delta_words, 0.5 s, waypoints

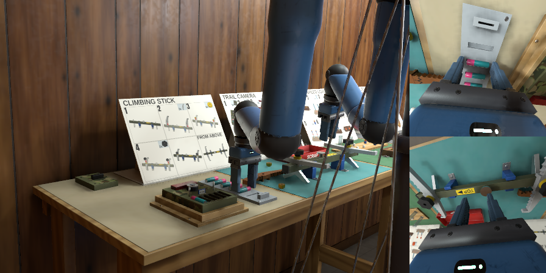R 450 262 1505, -2 98 18, -75 10 -66, 42. L 128 377 1246, 0 100 -1, -75 0 -67, 61. Base. Camera 1226, 0 18 98, 100 -2 0

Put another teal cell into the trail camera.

R right 0 L right 0 close 14 B500500500
